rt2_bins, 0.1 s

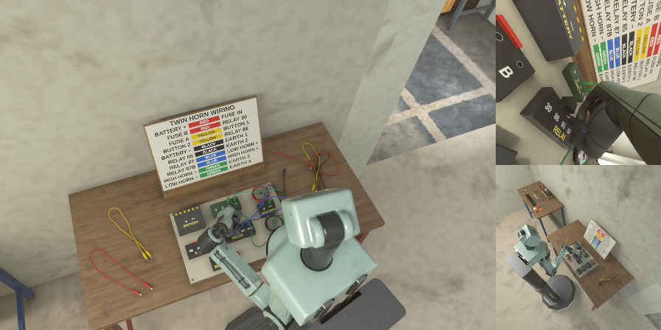R 450 -92 61, -25 -60 -77, 93 -37 -1, 0, tips 23 43 129, 25 66 130, 8 54 76, -13 51 67. Base. Camera -137 315 1574, 45 -33 -83, -56 -83 3

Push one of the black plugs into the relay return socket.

0 128 129 129 121 130 129 255 128 129 128 128 128 127 128 128 128 128 128 128 128 128 128
